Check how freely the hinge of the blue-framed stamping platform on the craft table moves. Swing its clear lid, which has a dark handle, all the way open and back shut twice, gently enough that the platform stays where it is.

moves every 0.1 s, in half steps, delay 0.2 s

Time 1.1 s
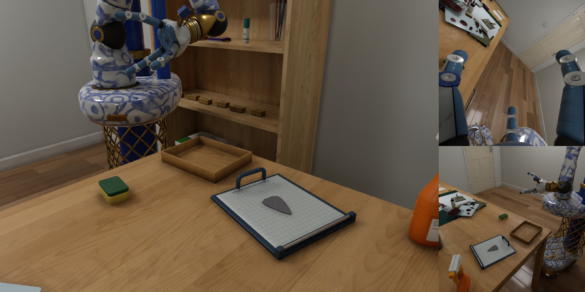C523 R449523437427523436432470567142t500418647i571541647m429541647e449445500

hold
Rt500508503i497498502m503498502
Rt500537510i482492507m517490507
Rt500569507i462482510m536479510
Rt500591489i451476507m547472507
Rt500579476i456478502m542475502
Rt500546478i473486499m526484499
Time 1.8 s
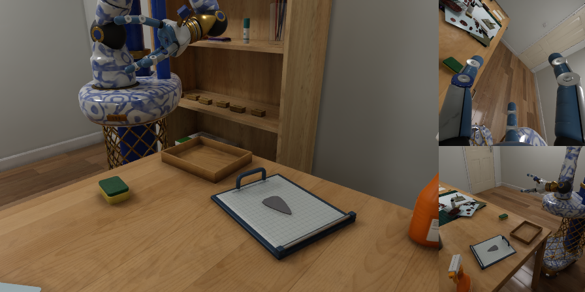C523 R449523437427523436432470567081t500468657i548530655m451528655e449445500

Rt500518488i494497500m506497500
Rt500505496i498499499m502499499
Rt500494504i496496492m506497492
Rt500480511i495493474m507496473
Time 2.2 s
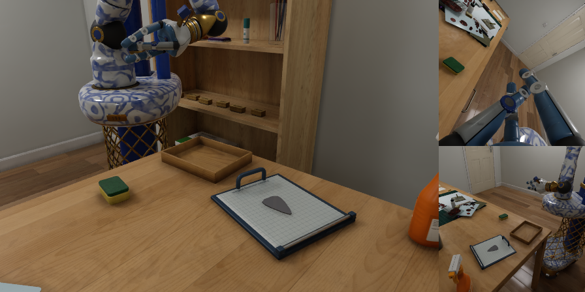C523 R449523437427523436432470567033t500529634i517514656m481510656e449445500

Rt500475512i501496458m503499458
Ri506501462m497502463
Rt500485507i504504475m496505478
Rt500491504i503503492m497504489
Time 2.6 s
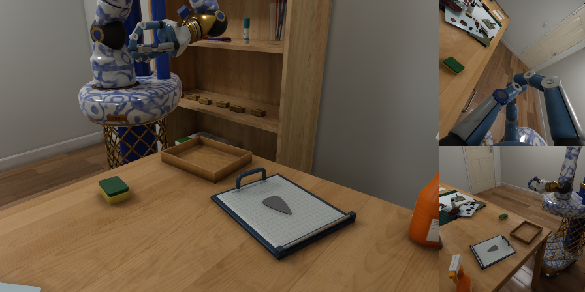C523 R449523437427523436432470567015t500517639i514506627m486504627e449445500

Rt500494502i502501497m497503496
Rt500497500i499499499
Rt500493502i494496502
Rt500488503i497498504
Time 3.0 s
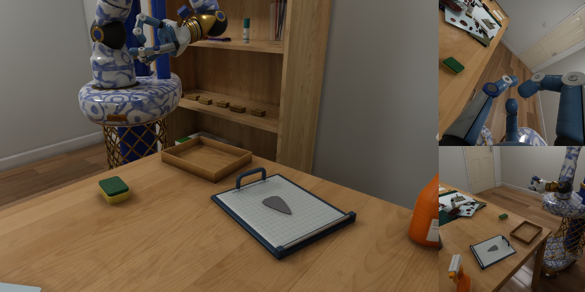C523 R449523437427523436432470567010t500502646i516509610m484509609e449445500

Rt500488503i500500505
Rt500488502i503502506
Rt500488502i503502506
Rt500488501i503502506
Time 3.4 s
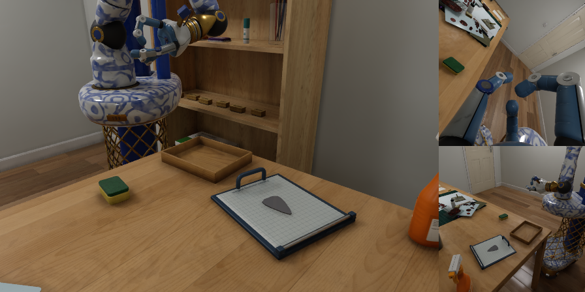C523 R449523437427523436432470567013t500490649i513508614m484510609e449445500

Rt500488501i502501506
Rt500488500i502501505
Rt500488500i502501505
Rt500488499i503502505
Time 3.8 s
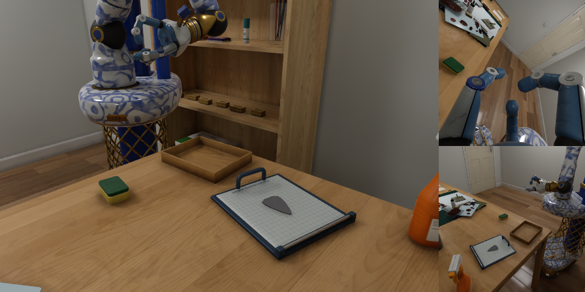C523 R449523437427523436432470567026t500475651i517510622m484510609e449445500

Rt500488499i503502505
Rt500491499i503502505
Rt500496498i503502505
R501502498t500500499i503502505
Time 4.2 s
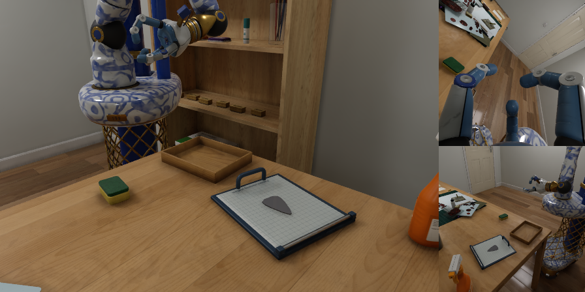C523 R449523437427523436432470567038t500460650i520512628m484510609e449445500

R504508491499498494500t500502499i503502505
R511516479497496486500t500503499i503502505
R520526465494494480500i504502504e510506499
R529538452493492471500t500502499i504502504e518510502
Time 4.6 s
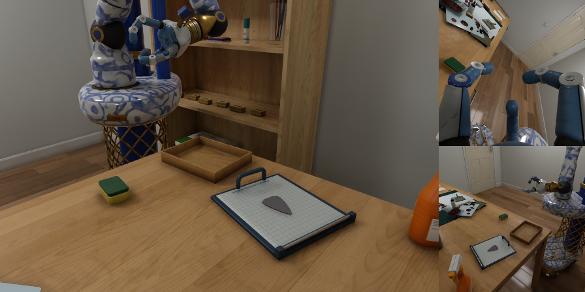C523 R450524436428525435431473567042t500459648i524514634m484510609e449445500

R540546440491488463500t500502499i504502504e518510502
R549548429491484456500t500501499i504502504e519512500
R560548420490482450500t500501498i504502504e521514502
R570546415491480444500t500501498i505503504e523514501
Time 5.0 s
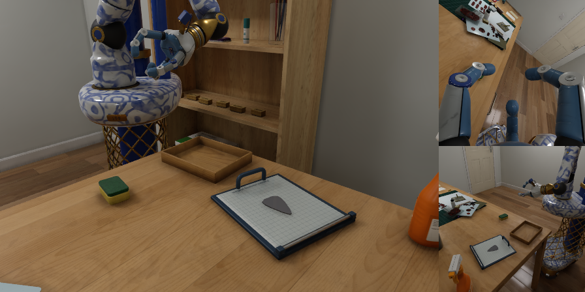C523 R457533424439536429423494564044t500462647i529517639m484510609e454448499

R579540413493478441500t500502498i505503503e522516503
R586532416495476439500t500503498i505503503e524518506
R591522423499472440500t500503498i505503503e526518508
R593510434505470441500t500503498e527518510
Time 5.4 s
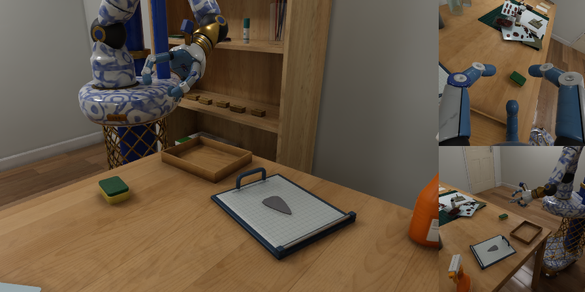C523 R473543405466550420420530552047t500464645i534520644m484510609e460453499

R593500449511472443500t500503498e527520513
R590492466517472449500t500503498e526522515
R583486483521472457500t500504498e528522516
R575480499526474464500t500504498e530524520
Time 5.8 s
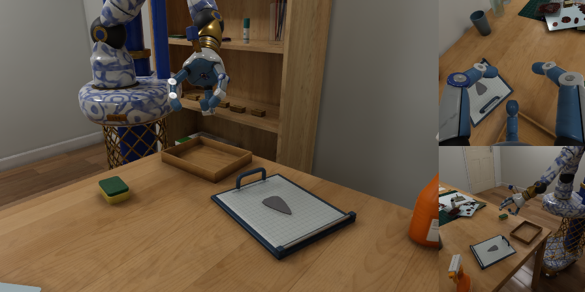C523 R494546392504560420430559541048t500468642i539522646m484510609e466457501

R565476514529476471500t500504498e529526521
R553474528530480479500t500503498e521522519
R539474535530484486500t500503498e516516515
R524478540532488492500t500502497e516516513
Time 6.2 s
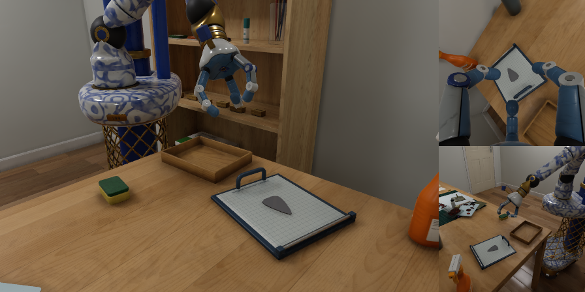C523 R510542394533569436439567541045t500472640i539522647m484510609e472462505

R516482541529490495500t500502498e514514512
R509484537524494499500t500501498e512514510
R505486532521496502500e511512509
R501488524516498501500e508508505
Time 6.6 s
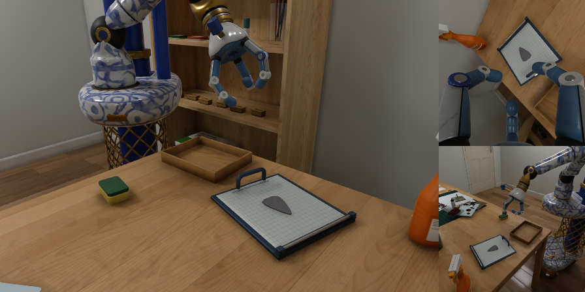C523 R515538403541579455438560550043t500475637i539522647m484510609e475466508

R499492516511498502500e505504503
R499496509e502502501
R501500503
hold
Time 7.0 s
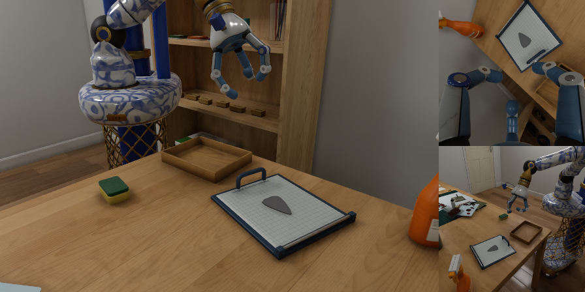C523 R515536408540584463437554555042t500476636i539522647m484510609e476467509

R500500500
hold
R500502500
R500512500e498512499
R500526500e498528499
R500538500e500540500
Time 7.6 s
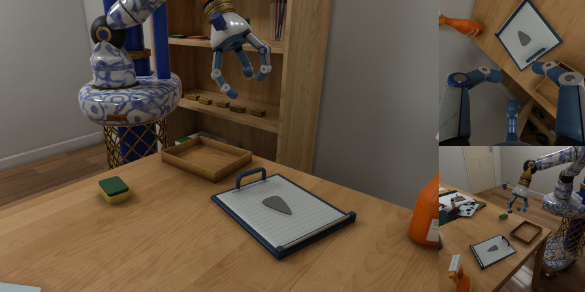C523 R515537408540584464436554555042t500476636i539522647m484510609e476468509

R500546500e501544498
R500552500e501546498
R498550499e501546498
R498544499e500544500
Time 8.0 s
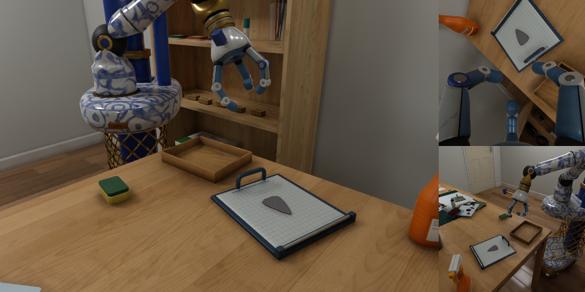C523 R515546408540584464436554555042t500476636i539522647m484510609e476477509

R499544502e500544500
R499544502e500544500
R500542500e500542500
R500538500e500542500
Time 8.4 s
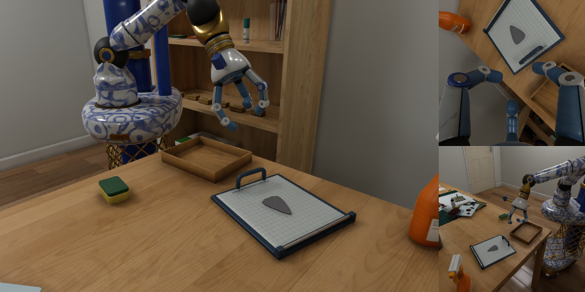C523 R515556408540584464436554555042t500476636i539522647m484510609e477487509

R500540500e500542500
R500540500e500542500
R500540500e500542500
R500542500e500542500
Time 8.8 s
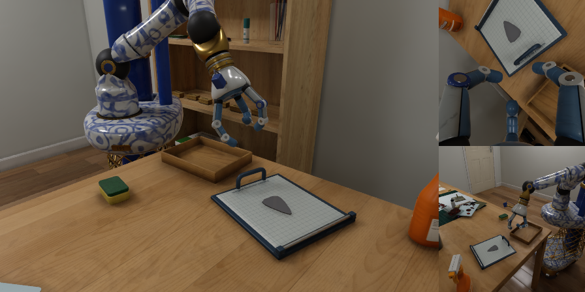C523 R515565408540584464436554555042t500476636i539522647m484510609e477496509

R500536500e500540500
R500526500e497536501
R500512500e497520501
Re500506500
